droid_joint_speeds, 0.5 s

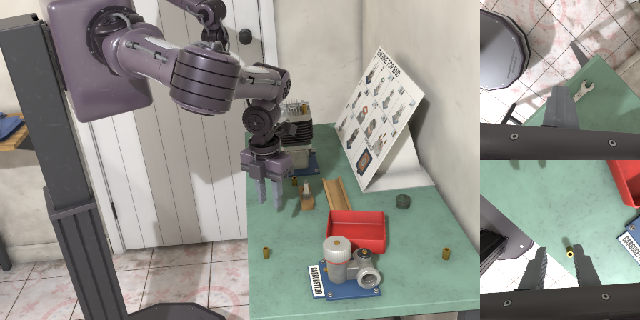R joints 101 83 -126 130 -69 -15 106, 301 -318 122, 0 1 -100, 46 -89 -1, 32. L joints 107 53 -126 112 -65 1 -109, 425 250 151, 0 0 -100, 97 25 0, 0. Torso joints 810. Base. Camera -99 -1223 755, 31 83 -47, 91 -41 -11

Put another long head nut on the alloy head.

[-0.27, 0.23, -0.18, -0.17, 0.42, -0.20, -0.49, 0.71, 0.00, -0.01, 0.00, -0.01, 0.00, 0.00, 0.00, 1.00, 0.000, 0.000, 0.000, 0.000]
